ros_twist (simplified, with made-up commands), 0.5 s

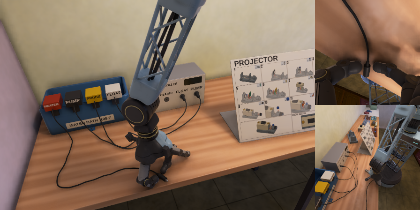R 661 98 4, -13 -1 -99, -18 -98 3, 21, tips 0 -23 157, 30 125 156, 0 21 160, -30 122 159. Camera 403 504 617, 42 -71 -56, -88 -47 -7

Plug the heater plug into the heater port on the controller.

twist: {linear: {x: 0.000, y: 0.002, z: 0.000}, angular: {x: 0.00, y: 0.00, z: 0.00}}
gripper: {position: 0.009}
thumb: {thumb_x: 0.000, thumb_y: 0.013, thumb_z: 0.000}
index: {index_x: 0.000, index_y: 0.000, index_z: 0.000}
middle: {middle_x: 0.000, middle_y: -0.015, middle_z: 0.001}
ring: {ring_x: 0.000, ring_y: -0.002, ring_z: 0.002}
